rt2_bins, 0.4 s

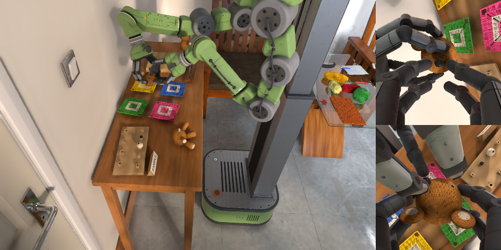R 500 22 982, -32 33 -89, 71 70 0, 48, tips 19 -31 146, 18 33 146, -18 32 145, -18 -30 145. L 467 49 1014, 75 -18 -63, -52 42 -74, 18, tips 18 17 147, 18 -17 147, -18 -17 146, -18 16 147. Base. Camera 301 984 1643, 2 -72 -70, -100 -5 2

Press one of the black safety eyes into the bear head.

0 128 128 128 128 128 128 189 128 128 128 128 128 128 128 128 128 128 128 128 121 130 133 128 128 130 218 128 128 128 128 128 128 128 128 128 128 128 128 128 128 128
